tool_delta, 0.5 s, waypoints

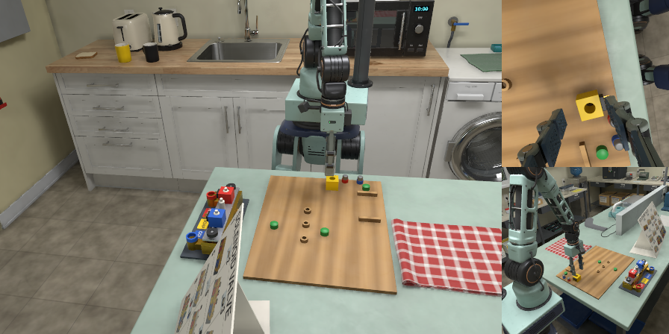R 197 614 1028, 0 100 -1, 16 1 99, 55. Base. Camera 709, -3 51 86, 100 5 0

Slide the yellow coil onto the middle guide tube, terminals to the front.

R488508517500500499500 B500500500
